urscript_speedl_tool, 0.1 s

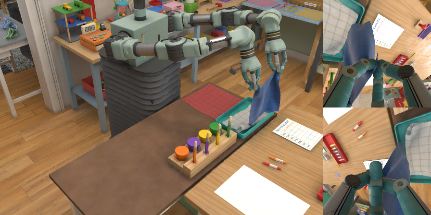R 406 747 1166, 29 91 -30, 14 27 95, 16, tips 0 5 139, -16 0 132, 23 -15 127. L 543 731 1300, 22 90 -37, 96 -13 25, 0, tips 0 7 148, 8 -5 149, -6 -1 148. Base. Camera 1009, -1 59 81, 100 1 0

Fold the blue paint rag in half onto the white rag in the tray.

speedl(in_tool([0.000, 0.000, 0.000, 0.00, 0.00, 0.00]), a=5) # right
rq_move(225) # right
set_thumb([0.000, 0.000, 0.000]) # right
set_index([0.000, 0.000, 0.000]) # right
set_middle([0.000, 0.000, 0.000]) # right
speedl(in_tool([0.000, 0.000, 0.000, 0.00, 0.00, 0.00]), a=5) # left
rq_move(231) # left
set_thumb([0.000, 0.000, 0.000]) # left
set_index([0.000, 0.000, 0.000]) # left
set_middle([0.000, 0.000, 0.000]) # left
set_base([0.000, 0.000, 0.00])
